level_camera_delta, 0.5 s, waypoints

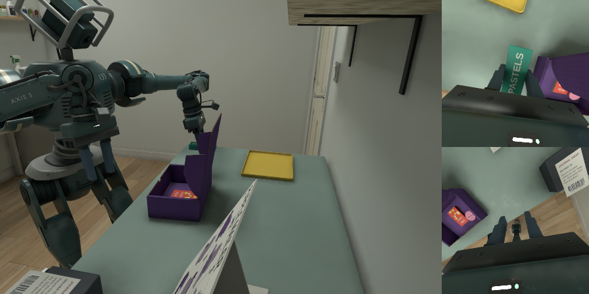R -270 300 625, 14 98 -10, -53 -1 -85, 38. L -61 398 1070, 27 96 -2, -12 1 -99, 41. Base. Camera 523, 1 35 94, 100 -2 0

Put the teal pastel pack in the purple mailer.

R500501500 L435516406500495503495 B500500500
